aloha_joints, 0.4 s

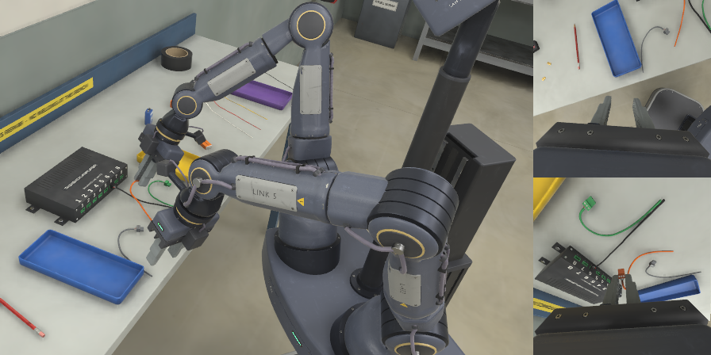R joints -88 -5 -115 120 -12 27 141, 405 -381 89, 46 4 -89, -25 97 -8, 11. L joints -26 29 21 98 -35 52 -8, 436 -62 163, 29 -21 -93, -91 -37 -19, 39. Torso joints 480. Camera 626 579 854, -40 -70 -59, -91 39 16
[-0.448, 0.515, 0.363, 1.706, -0.605, 0.906, -0.139, 0.35, -1.538, -0.079, -2.005, 2.087, -0.206, 0.470, 2.456, 0.10, 0.480]

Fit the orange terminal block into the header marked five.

[-0.453, 0.513, 0.361, 1.708, -0.612, 0.904, -0.133, 0.35, -1.850, -0.193, -2.099, 2.035, -0.843, 0.718, 2.664, 0.00, 0.480]
